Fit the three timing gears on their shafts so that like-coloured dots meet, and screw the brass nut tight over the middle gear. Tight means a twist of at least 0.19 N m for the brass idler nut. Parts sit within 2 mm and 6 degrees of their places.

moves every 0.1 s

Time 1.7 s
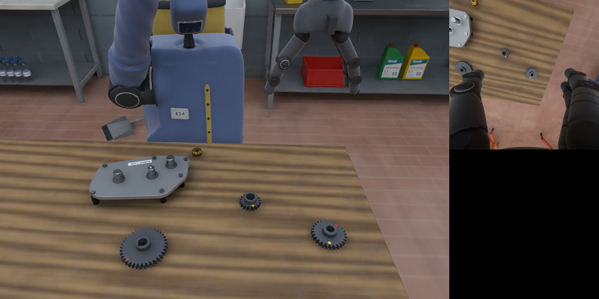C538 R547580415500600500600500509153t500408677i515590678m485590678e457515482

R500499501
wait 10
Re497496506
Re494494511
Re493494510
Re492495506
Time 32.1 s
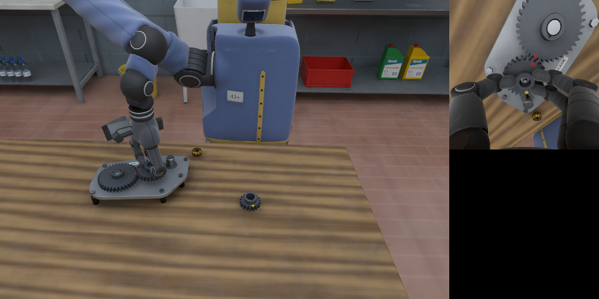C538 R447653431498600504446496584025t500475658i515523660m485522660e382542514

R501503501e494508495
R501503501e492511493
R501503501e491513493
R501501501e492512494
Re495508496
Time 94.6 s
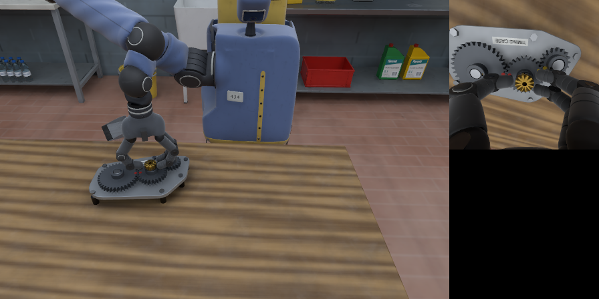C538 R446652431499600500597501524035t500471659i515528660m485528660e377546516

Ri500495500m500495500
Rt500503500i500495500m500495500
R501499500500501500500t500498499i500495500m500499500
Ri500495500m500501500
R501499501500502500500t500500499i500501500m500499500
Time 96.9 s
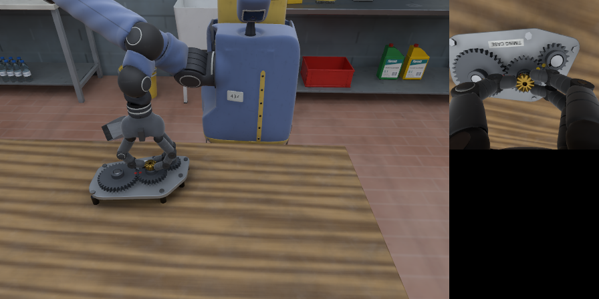C538 R446652431500600500599500511023t500475658i515519660m485522660e376546516

R501497501t500498500i500502500m500502500
R501496501t500497500i500503500m500503500
R501495501t500496500i500505499m500504499
R501491501t500490501i500513499m500509499
R501485501t500493500i500511500
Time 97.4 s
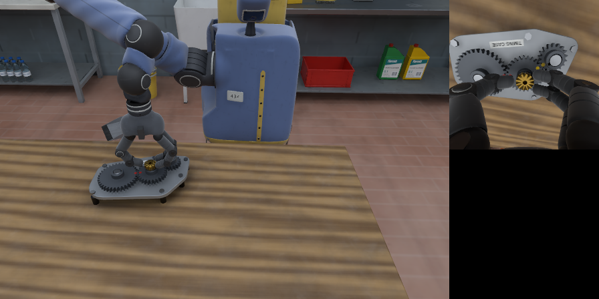C538 R446650431500600500599500511036t500469659i515526659m485529660e376546516

R502474501t500496500i500507501m500505500
R502466501m500501500e509486510
R502461501e512483512
R501459501e512483511
R501459501e513484509
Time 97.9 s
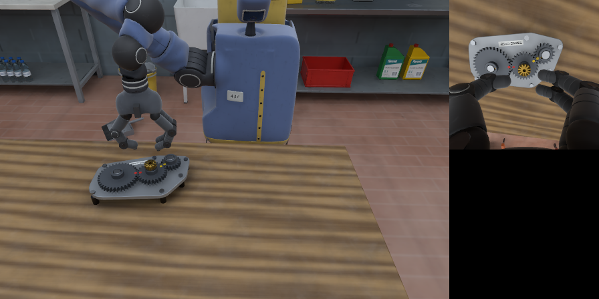C538 R447632432500600499599500510046t500465659i515533660m485533660e381538522

R501463500e513486508
R501471500
R501480501
R501490501
hold
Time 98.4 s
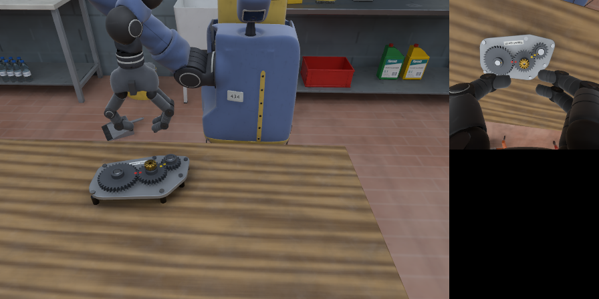C538 R447619431500600499599500510046t500465659i515533660m485533660e386533526

R501499501
hold
hold
hold
hold
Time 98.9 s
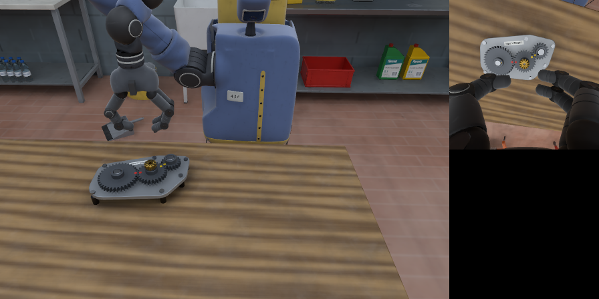C538 R447619432500600500599500510046t500465659i515533660m485533660e386533526

hold
hold
hold
hold
hold
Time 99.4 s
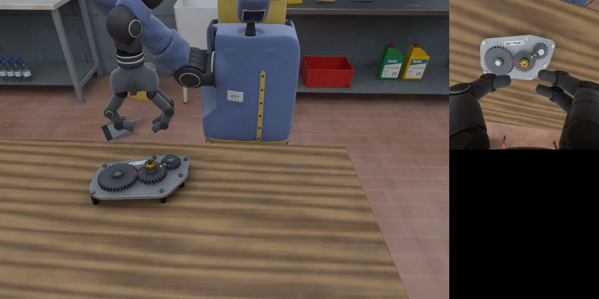C538 R447619431500600500599500510046t500465659i515533660m485533660e386533526

done
